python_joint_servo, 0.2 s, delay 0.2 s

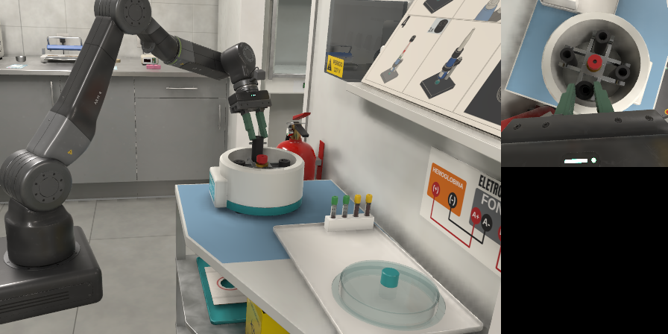R joints -20 40 66 -29 82 -70, 639 36 172, 6 -49 -87, -99 -12 0, 29. Torso joints 407. Base. Camera -16 -1128 532, 45 83 -32, 88 -46 5
arm.servo_j([-0.349, 0.704, 1.156, -0.505, 1.431, -1.230])
arm.gripper.move(0.029)
torso.move(0.407)
base.move(0.000, 0.000, 0.000)

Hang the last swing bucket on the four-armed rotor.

arm.servo_j([-0.349, 0.713, 1.172, -0.507, 1.408, -1.218])
arm.gripper.move(0.021)
